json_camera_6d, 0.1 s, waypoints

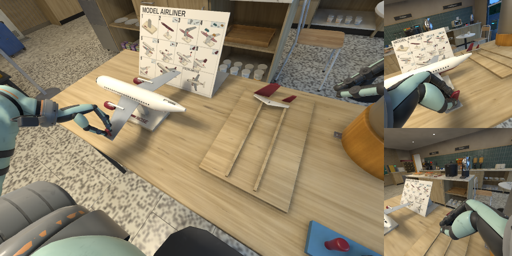R 247 -63 264, -62 25 75, 36 -76 54, 0, tips 11 34 103, 18 40 105, 3 41 105. L -241 6 458, 54 68 50, -44 73 -52, 1, tips 13 -31 104, 18 -43 105, 3 -45 105. Base. Head 32 42. Camera 472, -11 -61 -78
{"right": {"position": [0.247, -0.063, 0.264], "rotation": [-0.701, -0.603, -0.380, 0.358, -0.759, 0.544], "gripper": 0.000, "thumb": [0.011, 0.034, 0.103], "index": [0.018, 0.040, 0.105], "middle": [0.003, 0.041, 0.105]}, "left": {"position": [-0.241, 0.006, 0.458], "rotation": [0.716, -0.060, -0.696, -0.442, 0.733, -0.518], "gripper": 0.001, "thumb": [0.013, -0.031, 0.104], "index": [0.018, -0.043, 0.105], "middle": [0.003, -0.045, 0.105]}, "base": [0.000, 0.000, 0.000], "head": [0.558, 0.733]}

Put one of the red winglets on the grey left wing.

{"right": {"position": [0.247, -0.062, 0.263], "rotation": [-0.698, -0.607, -0.380, 0.367, -0.759, 0.537], "gripper": 0.000, "thumb": [0.012, 0.037, 0.103], "index": [0.019, 0.041, 0.105], "middle": [0.004, 0.040, 0.104]}, "left": {"position": [-0.242, 0.007, 0.460], "rotation": [0.716, -0.060, -0.696, -0.442, 0.732, -0.518], "gripper": 0.000, "thumb": [0.016, -0.056, 0.092], "index": [0.016, -0.026, 0.096], "middle": [0.004, -0.036, 0.101]}, "base": [0.000, 0.000, 0.000], "head": [0.556, 0.733]}
